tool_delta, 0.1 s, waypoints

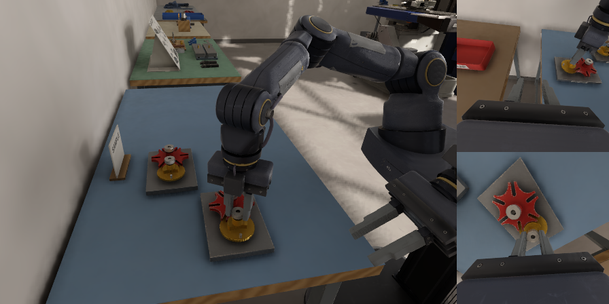R 28 391 398, 0 100 0, 94 0 -34, 25. L 214 326 269, -80 58 -15, -19 -1 98, 38. Camera 465, 1 53 85, 100 -2 0

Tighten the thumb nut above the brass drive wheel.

R500499500501500485510 L500501500500501500500
